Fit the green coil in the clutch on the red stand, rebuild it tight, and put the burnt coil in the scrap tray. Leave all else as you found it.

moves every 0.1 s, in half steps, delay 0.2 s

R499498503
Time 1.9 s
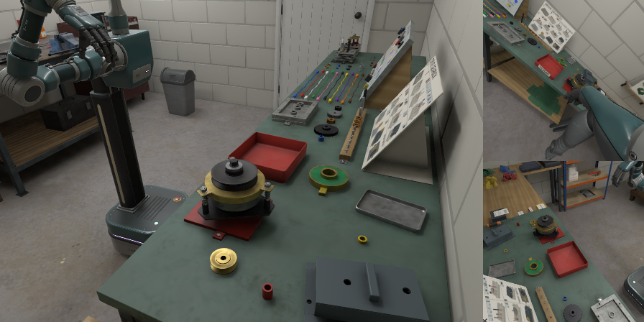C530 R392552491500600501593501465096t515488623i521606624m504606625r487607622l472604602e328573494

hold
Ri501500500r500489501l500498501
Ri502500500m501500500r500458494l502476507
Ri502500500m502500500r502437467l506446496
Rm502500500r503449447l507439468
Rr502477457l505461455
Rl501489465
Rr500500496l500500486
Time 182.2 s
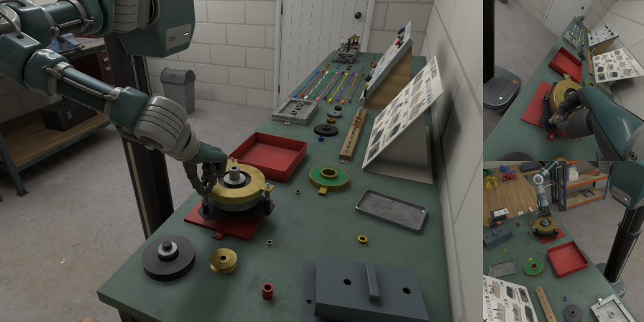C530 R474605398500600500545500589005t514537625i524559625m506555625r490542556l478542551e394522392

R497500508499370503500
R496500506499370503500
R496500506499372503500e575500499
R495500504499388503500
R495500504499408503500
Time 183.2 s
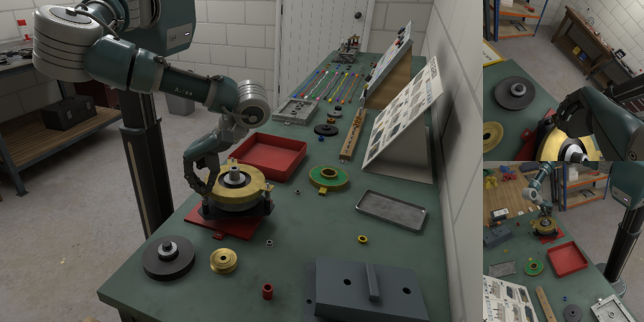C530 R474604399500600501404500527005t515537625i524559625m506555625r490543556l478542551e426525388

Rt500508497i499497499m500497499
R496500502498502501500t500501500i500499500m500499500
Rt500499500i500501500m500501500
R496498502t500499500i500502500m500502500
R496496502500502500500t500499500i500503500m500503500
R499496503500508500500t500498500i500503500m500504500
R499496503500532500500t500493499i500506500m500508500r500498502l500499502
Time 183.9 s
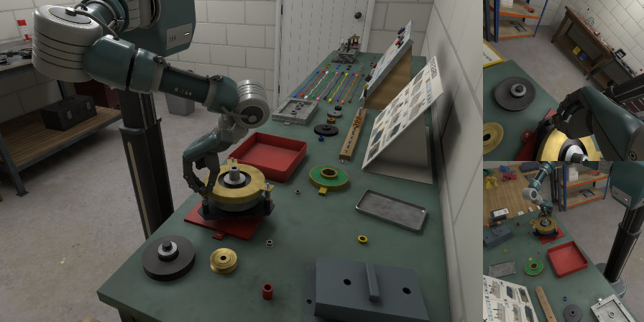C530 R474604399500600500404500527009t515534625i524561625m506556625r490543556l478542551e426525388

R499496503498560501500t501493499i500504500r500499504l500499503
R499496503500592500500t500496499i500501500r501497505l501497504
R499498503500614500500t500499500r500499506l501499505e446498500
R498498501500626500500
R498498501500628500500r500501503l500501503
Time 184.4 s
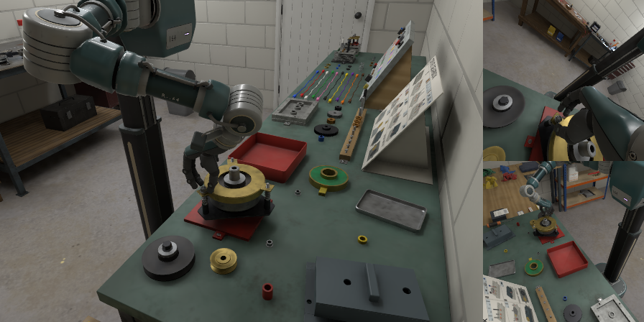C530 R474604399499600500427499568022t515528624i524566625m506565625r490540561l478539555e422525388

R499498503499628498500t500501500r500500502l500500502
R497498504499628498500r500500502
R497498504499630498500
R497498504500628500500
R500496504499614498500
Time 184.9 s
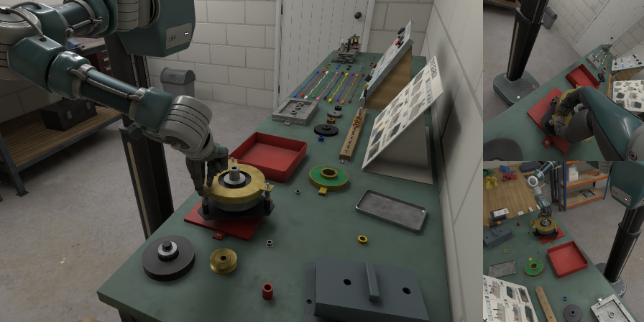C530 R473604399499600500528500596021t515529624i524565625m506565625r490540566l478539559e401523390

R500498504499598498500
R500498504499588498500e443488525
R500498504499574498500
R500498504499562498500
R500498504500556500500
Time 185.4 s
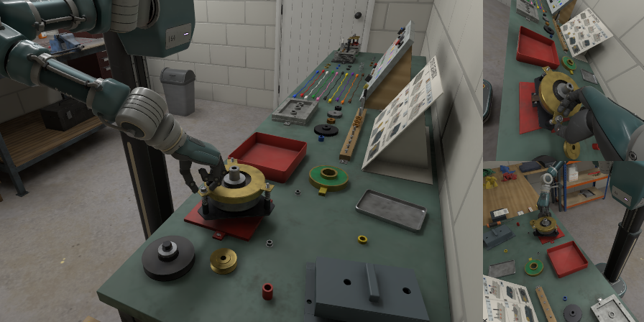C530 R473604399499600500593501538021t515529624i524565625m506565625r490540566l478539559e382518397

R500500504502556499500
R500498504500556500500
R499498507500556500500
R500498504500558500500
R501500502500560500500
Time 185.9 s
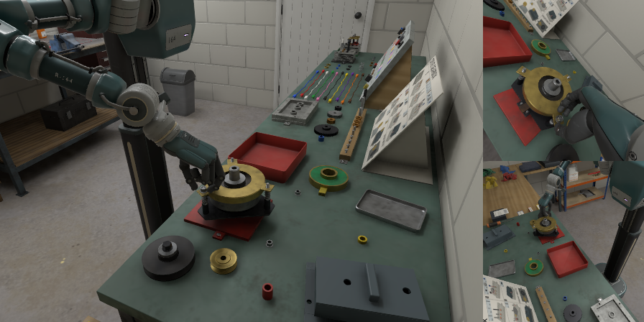C530 R473604399499600500600501490021t515529624i524565625m506565625r490540566l478539559e377516400

R501500502500566500500
R502500504500580500500
R502498504500594500500
R502498504498608501500e584524463
R501500502498618501500e614520455
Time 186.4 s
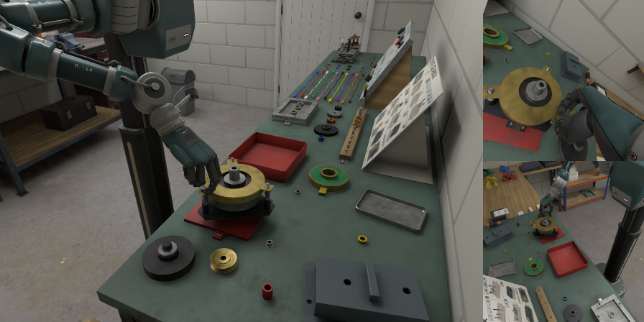C530 R473604399499600501577501436021t515529624i524565625m506565625r490540566l478539559e379519398

R503500501498626501500
R502500499499630503500e639512470
R500502504502618504500t500505500i499496500m500495500
R499498503499600503500
R495502504499568503500i500496500m500495500
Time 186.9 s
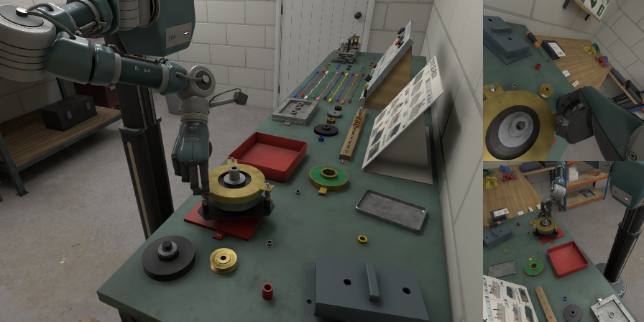C530 R474604399501600500485500401021t515529624i524565625m506565625r490540566l478539559e406524389

R497504504501534502500t500504500i500496500m500495500
R497506504t500504500i500496500m500495500
Rt500504500i500496500m500495500
R500500504t500501500i500499500m500499500
Rt500506498i499498499m500498498r500500499
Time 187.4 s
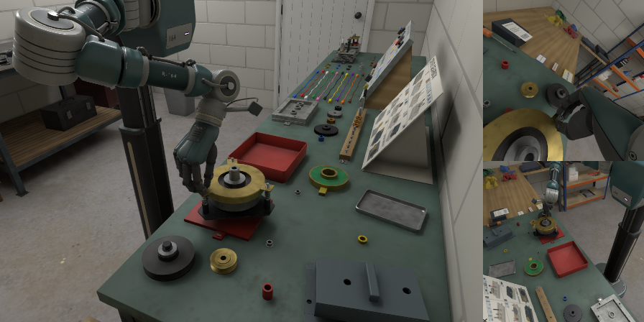C530 R473604399500600500447500415008t515535625i524559625m506557626r490540566l478539559e418525388

Rt501511496i499495498m500496497r500500497l501500498
R499500503500492500500t501514495i499493498m500493497
R499500503500466500500i499493498m500493497r500500497l501501497
R499500503499434498500m500492497r500500497
R499498503499402498500t501513496l501500498
R499498503499382498500r500500497l500500498
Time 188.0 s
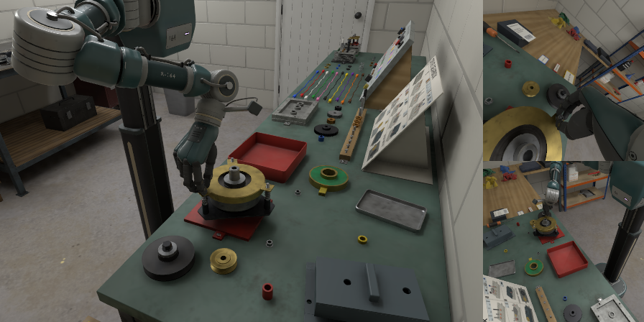C530 R473604399499600500455500411005t515537624i524558625m506557625r490540563l479540557e417525388

R501498502499372498500
R502498504499374498500r500501497l500500498
R502498504500384500500
R502498504500394500500r500501498l500501498
R503498505499408498500
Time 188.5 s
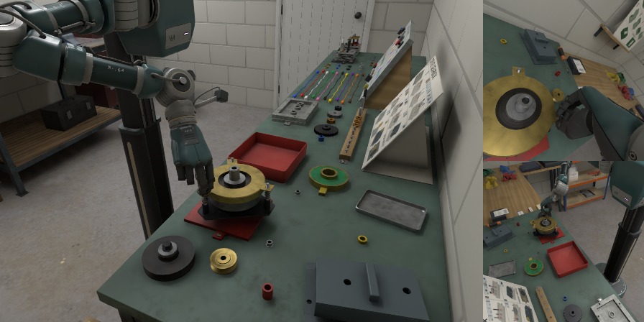C530 R473604399500600500548501412005t515537624i524557625m507556626r490541559l479540554e391521393

R501498506501424497500
R501498506501438497500r500501499l500501499
R501498506502444499500
R501498506500444500500
R503498505500444500500
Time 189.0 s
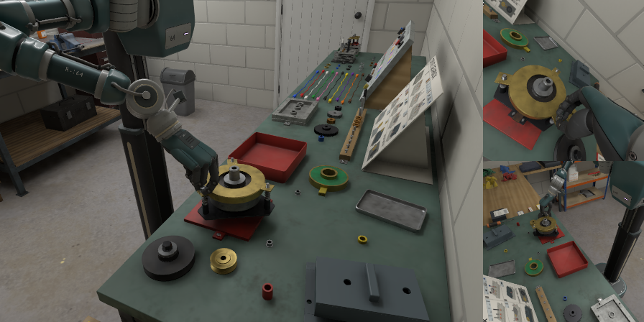C530 R473604398499600500595501468005t515537624i524557625m507557626r490542557l478541552e377517399

R503498505499446498500
R503498505499446498500r499501499
R501498506500446500500
R501498506500442500500
R501498506500428500500
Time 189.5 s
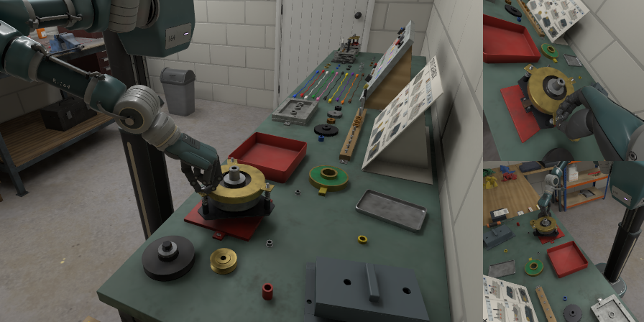C530 R473605398499600500599501514005t515537624i524557625m507556626r490542556l478542551e379516399

R501498506502414499500
R501498506502398499500
R501498506500386500500
R501498506500376500500
R499498507500370500500e605524473
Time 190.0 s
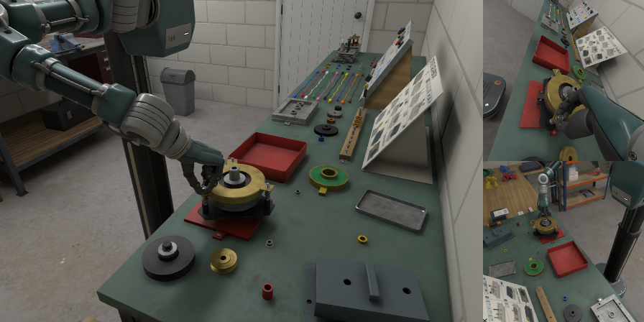C530 R473604398500600500570500571005t515537624i524557625m507556626r490543556l478542551e388520394

R499498507500370500500
R498498505498370501500
R498498505498370501500
R498500505498370501500e583508497
R498500505498378501500t501508498i499497499m499496498
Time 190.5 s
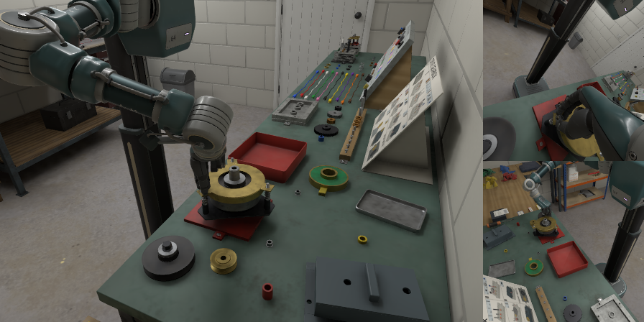C530 R474604399501600501470500595005t515536624i524557625m507555626r490543556l478542551e411526389

R497498504496396502500t500501500i500499500m500499500
R497498504496424502500t499499500i500501500m500501500
R496498502498462501500t499498500m501502500
R498498501i500502500m500503500
Rt499498500i500502500m500504500
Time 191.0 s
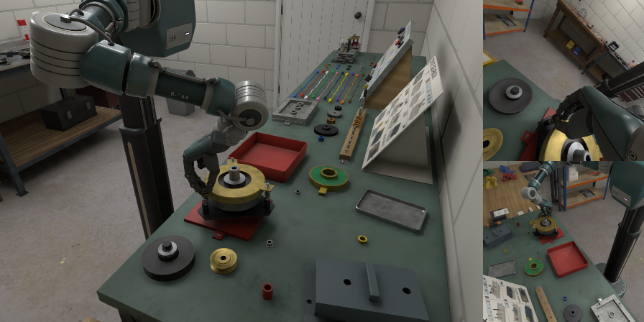C530 R474604399500600500405500532007t516535625i524559626m507555626r490543556l478542551e424527388

R498496501498514501500t499494500i500506500m500510500r500499502l500499501
R499496503498542501500i499504500m500507500r500498506l501498505
R499498503498576501500t500497500r500499505l500499503
R498500501500604500500i500501500r500499503l501499505e457494499
R497498499500620500500r500500502l501499504
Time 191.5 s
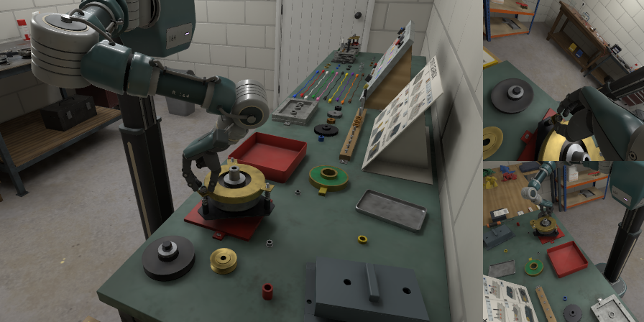C530 R474604399499600500408499538020t515529625i524564625m507565626r490542558l478541553e424527388

R498498501500628500500r500500502l501499503
R497498504500628500500r500500502l500500502
R497498504499628498500r500500502
R497498504499628498500r500500502
R497498504499630498500r500500502
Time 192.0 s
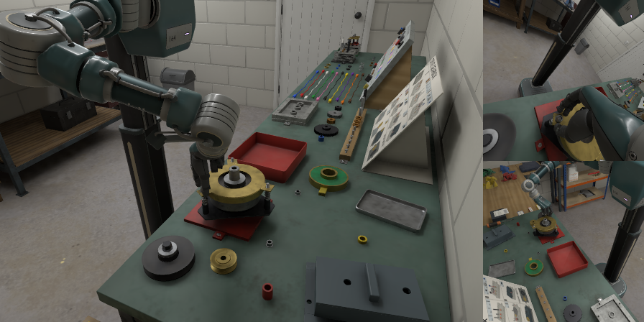C530 R474604399499600500482500598022t515528625i524565625m507565626r490541563l478539558e409526389

R497498504499622498500
R499498503499608498500r500499501
R500498504499596498500
R500498504499582498500
R498498505499568498500e466488517
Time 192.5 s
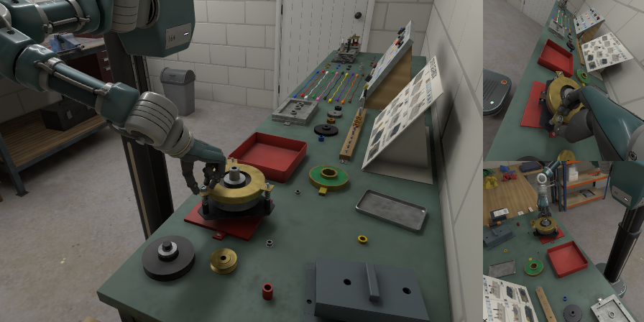C530 R473604398499600500576501565022t515528625i524565625m507565626r490541566l478540559e386519395

R498498505500558500500
R500498504502554499500
R500498504502554499500
R501500506500554500500
R501500506500556500500
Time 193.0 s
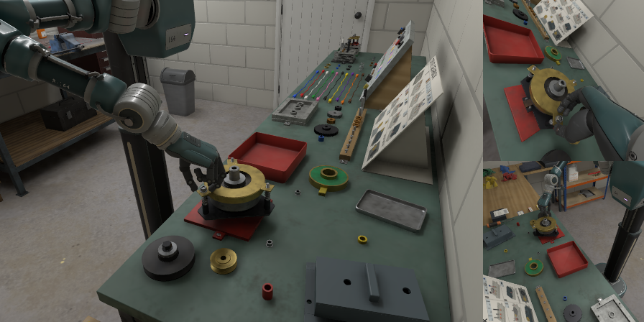C530 R473604399499600500599501511022t515528625i524565625m507565626r490540566l478540559e378516399

R500498504500558500500e496514500
R499498503500560500500
R501498502498566501500
R501500502498580501500
R504500503500596500500
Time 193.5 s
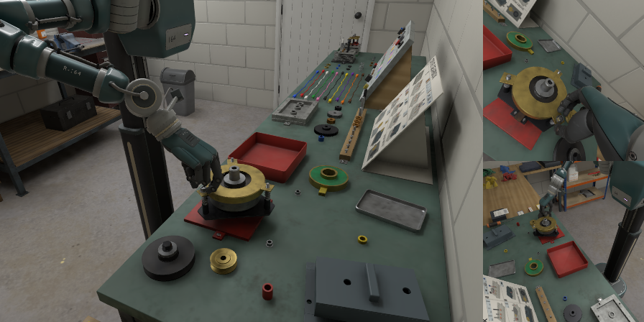C530 R473604399499600501593501463022t515528625i524565625m507565626r490540566l478540559e377517399

R502500504500610500500
R501500502500622500500t500504500i500498500m500497500e613526458
R501500502498628501500t500507500i500495500m500494500
R503500501499628503500i500494500
R500502504500614504500t500507500i500494500m500494500e608520485
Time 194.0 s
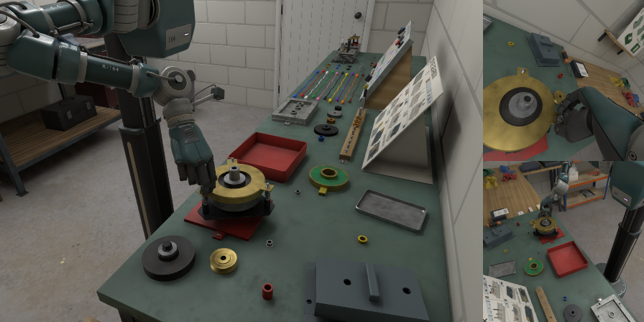C530 R473604399500600501535501406021t515529625i524564625m507565626r490540566l478540559e394523392

R498500505502596504500t500507500i500494500m500494500
R497500504501560502500t500501499i500494500m500499499
R497504504501528502500t501506498i499498499m499496498
Rt502511496i499496498m499493497r500500499
Rt502516496i498495498m499492498r500500497l501500497
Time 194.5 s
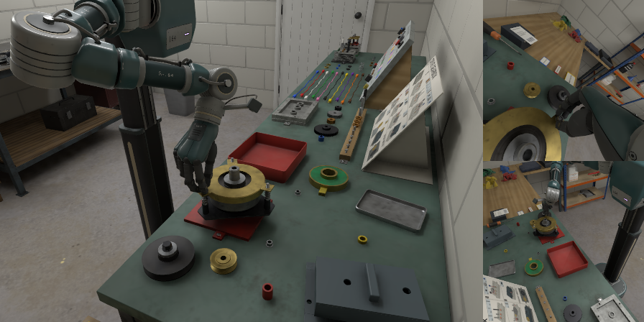C530 R474603399500600500451500413008t514535626i525557626m507559627r490540566l478540559e417527388

Rt502517495i498493498m500492497
Rt503518494i498492497m500492496r500500497
R499502503t503518494m500491496r500500497l501501498
R499502503500488500500l501501498
R499502503502460499500r500500497l500501498
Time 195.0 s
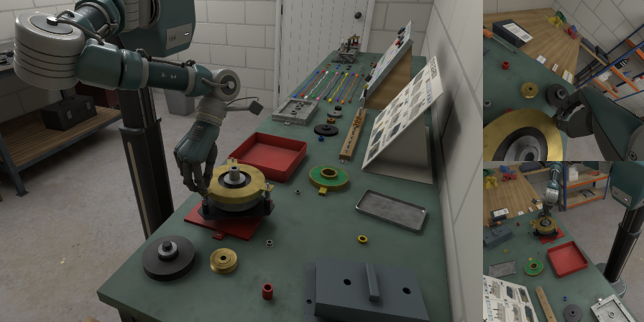C530 R474604399499600500448499415006t514537625i524557626m506557626r490540563l479540556e418527388

R499502503502426499500
R499502503501398497500i497491497r500501497l500500498
R499502503499380498500
R500500504499370498500t501518494m499493497r500501498l500501498
R500500504500372500500
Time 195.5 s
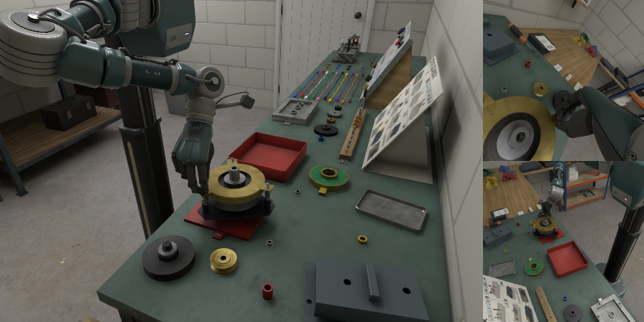C530 R473604399499600500488500401005t515537625i524557626m506557626r490540559l478541554e408526389

R500500504500382500500
R500500504499394498500t500517494i498490496r500501499l500500499
R502500504501410497500
R502500504501428497500
R502500504502438499500t500516494m501492496r500502499
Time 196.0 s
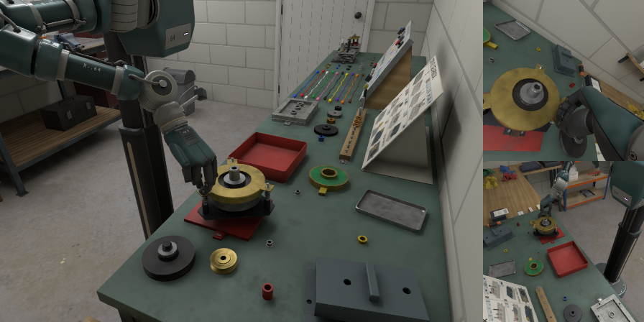C530 R473604399499600500578501438004t516538625i524557626m505557626r490541557l478542552e381519397

R502500504500442500500
R503500505499444498500
R501500506499446498500
R501500506502448499500
R503500505502448499500t499514495i498492497m500494497
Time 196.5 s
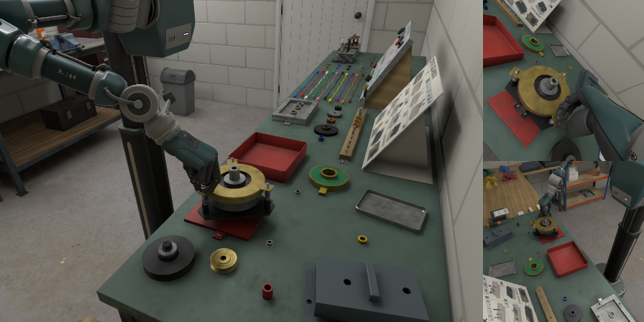C530 R473604398499600500599501489005t515537625i524557626m506556626r490543556l478542551e377515399

R501500506500448500500t499516495i498491497
R501500506500442500500t499517494m500494497
R501500506500426500500
R503500505500412500500m500493497
R503500505500398500500
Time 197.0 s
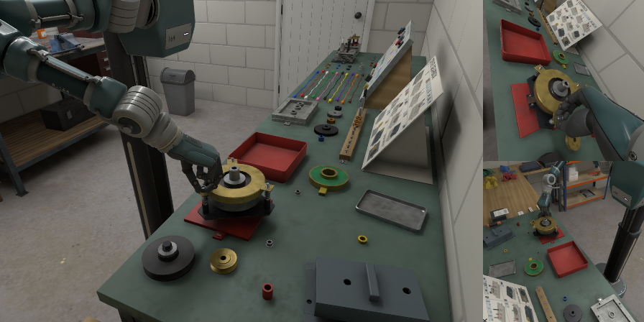C530 R473604398499600500594501534004t515537625i525556626m506557626r490543556l478542551e381516397

R501500506501384502500
R501500506501374502500e598528468
R501500506501370502500
R500500504498370501500
R500500504498370501500
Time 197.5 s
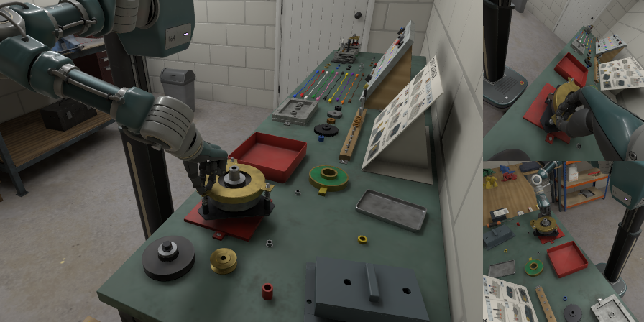C530 R473604398500600500533500594004t514536625i524555625m505556625r490543556l478542551e397524391

R500500504498370501500
R500500504499370503500e577510498
R500500504498380501500t500509498i499496499m500497499
R498500505498396501500t499500500i500499500m500500501
R497500504498428501500t499499500i500500499m500501500
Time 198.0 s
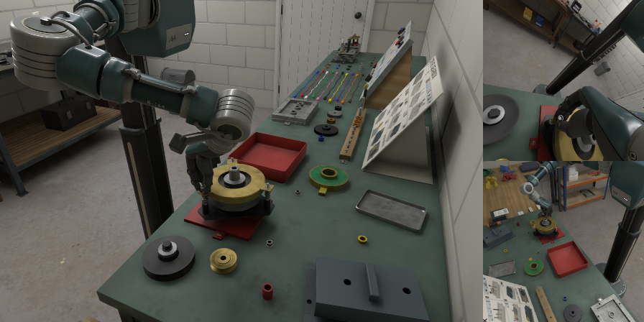C530 R474604399500600501430500572004t514537625i525556625m505555625r490543556l478542551e419528388

R499500503498464501500t499498500i500501500m500503500
R498498501t499499499i499502499m500504499
R498498501498500501500t500498499i499502500m500504500
R498496501498518501500t500493499i500508499m500508500r500498504l500499503
R499496503498546501500t501494499i499508500m500506500r500499503
